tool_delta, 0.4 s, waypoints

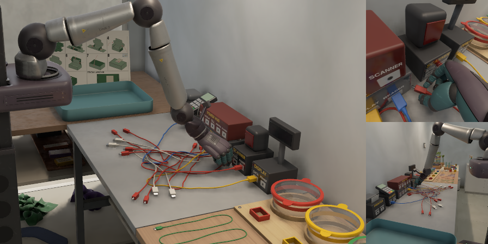R 171 784 1671, 24 91 35, 83 0 -56, 6, tips 16 32 125, 15 62 125, 6 43 74, -10 41 66, -21 39 60. Base. Camera 799, 1 36 93, 100 -4 0

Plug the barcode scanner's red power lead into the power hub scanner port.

R500500501500500500494t499504499i500497500m500500500r500500500l499500500 B500500500
